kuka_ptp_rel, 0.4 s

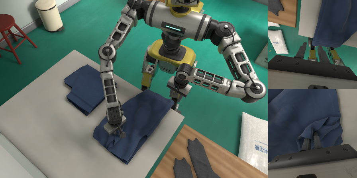R joints 74 7 -104 43 -90 68 -30, 556 -94 30, 0 0 -100, 93 -38 0, 11. L joints 72 44 -89 134 -108 91 78, 291 128 157, 1 0 -100, -20 -98 -1, 40. Torso joints 463. Base. Camera 904 156 1052, -52 -23 -82, -43 90 2

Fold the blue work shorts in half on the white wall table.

R: GRIP(5.2)
